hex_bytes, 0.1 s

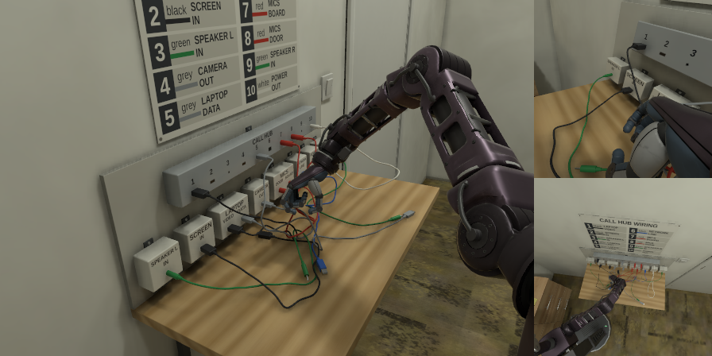R 58 434 786, -3 89 -46, -100 0 7, 14, tips 14 21 90, 14 58 91, 5 36 62, -8 34 55, -18 33 50. Base. Camera 1422, -2 40 92, 100 5 0

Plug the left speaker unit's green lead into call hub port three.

7E380383A800800800D26800800800800800800800800800800800800800800800800800800
